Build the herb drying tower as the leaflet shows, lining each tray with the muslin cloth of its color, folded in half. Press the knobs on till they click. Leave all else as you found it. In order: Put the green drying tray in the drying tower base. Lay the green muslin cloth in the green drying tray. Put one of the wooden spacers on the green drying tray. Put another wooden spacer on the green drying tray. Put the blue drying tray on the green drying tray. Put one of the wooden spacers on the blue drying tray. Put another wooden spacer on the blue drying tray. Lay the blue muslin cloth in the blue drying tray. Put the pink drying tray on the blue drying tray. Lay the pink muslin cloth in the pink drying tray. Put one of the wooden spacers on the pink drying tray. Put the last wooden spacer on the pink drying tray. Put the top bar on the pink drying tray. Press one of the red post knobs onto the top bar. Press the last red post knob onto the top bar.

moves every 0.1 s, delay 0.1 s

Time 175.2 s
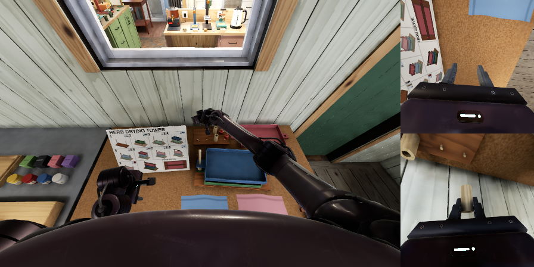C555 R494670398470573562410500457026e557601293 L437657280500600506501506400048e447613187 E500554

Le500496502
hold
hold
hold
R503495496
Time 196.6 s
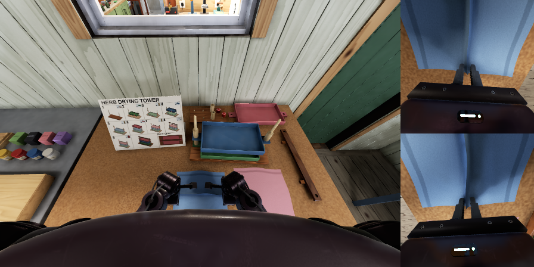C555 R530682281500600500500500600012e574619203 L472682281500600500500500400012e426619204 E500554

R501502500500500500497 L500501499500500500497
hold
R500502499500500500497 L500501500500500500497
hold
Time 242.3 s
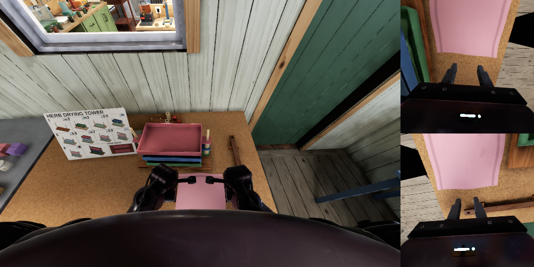C555 R531665282501600500500500600030e590619218 L472665282500600500500500400048e427620205 E500554

R501516499 L501516499
R501521499 L502520499
R501524499 L502523499
R501526500 L502525500
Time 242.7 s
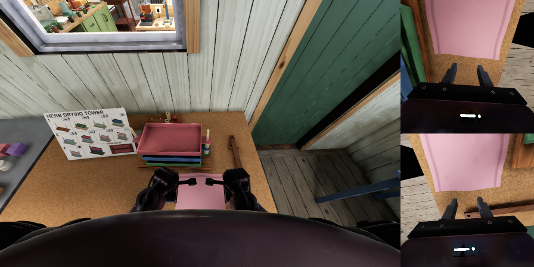C555 R531671282501600500500500600048e587620215 L472672281500600500500500400048e427619204 E500554

R502526500 L502525500
R502525499501500501500 L502525499
R501525499 L502525499
R501526500 L502525499
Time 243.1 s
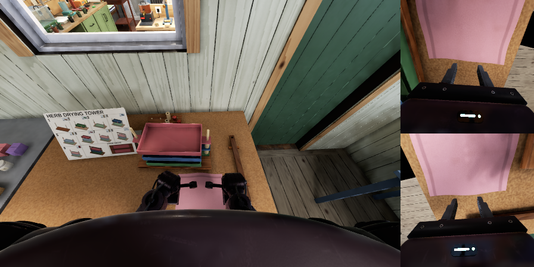C555 R531683282500600500500500600048e578620208 L472683281500600500500500400048e427620204 E500554

R502525500 L502524500
R501522499 L502521500
R501518499 L502518499
R501513500 L502513499
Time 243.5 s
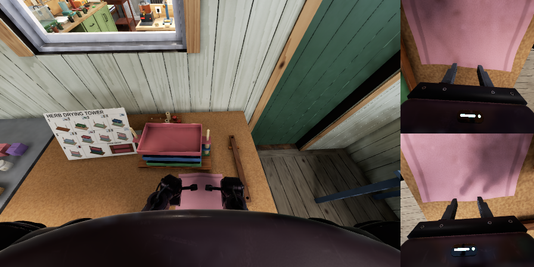C555 R531692282500600500500500600048e569621204 L473692282500600500500500400048e429620206 E500554

R502509500 L501508499
R502505499 L501504499
hold
hold
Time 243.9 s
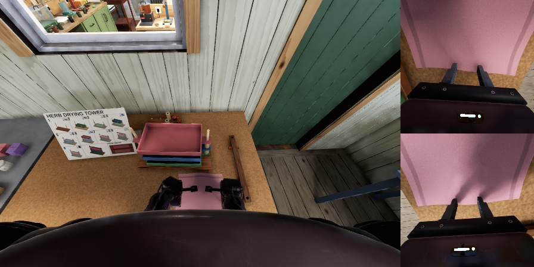C555 R531698282500600500500500600048e566621203 L473698281500600500500500400048e430621206 E500554

hold
R501502500 L501502500501501500500
R500504500 L501504500
R500505500 L501504500
R501505499 L502504500
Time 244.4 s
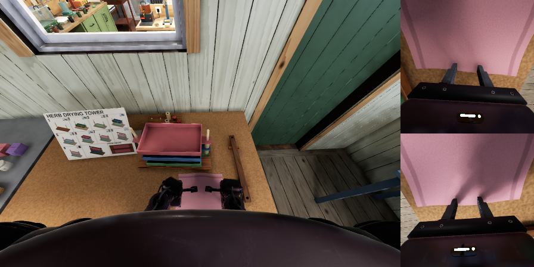C555 R531698282500600500500500600048e565621203 L473698282500600501500501400048e429621206 E500554

hold
L501502500
hold
hold
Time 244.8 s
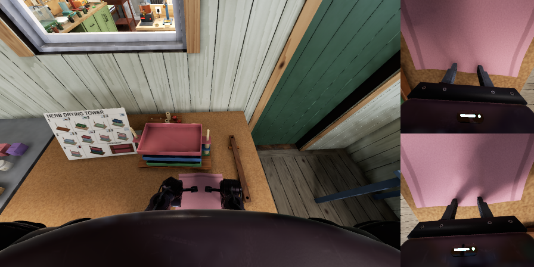C555 R531699282500600500500500600048e565621203 L473699282500600500499500400049e430621207 E500554

R501503499500500500497 L501502500500500500497
L501502500500500500496
L501502500501500500509
R501503499500500501509
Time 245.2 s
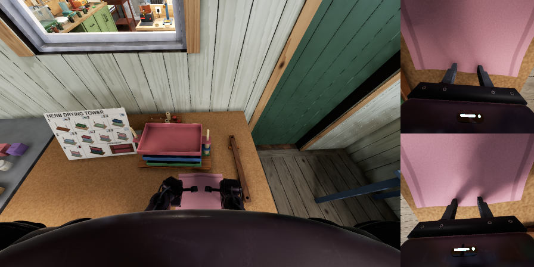C555 R531699282500600500500500600048e565621204 L473699282500600500499500400048e430621207 E500554

R501503500500500501497 L501502500500500500497
R501503500500500500500 L501502501500500500497
hold
R501503500500500500496
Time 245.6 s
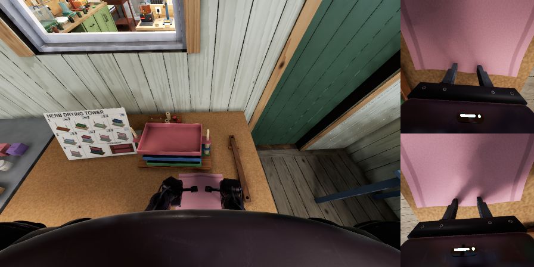C555 R531699282500600500500500600045e564621204 L473699282500600500499500400047e430621207 E500554

L501502499500500500497
R502503499500500500497
L501502500501500500497
R501503500500500500497
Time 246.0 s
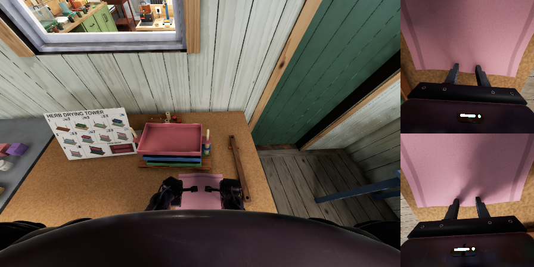C555 R531699282500600500500500600039e564621204 L473699282500600500499500400040e430621207 E500554

L501502500500499500497
R502503499500500500497
L501502500500500500497
R502503500500500500497
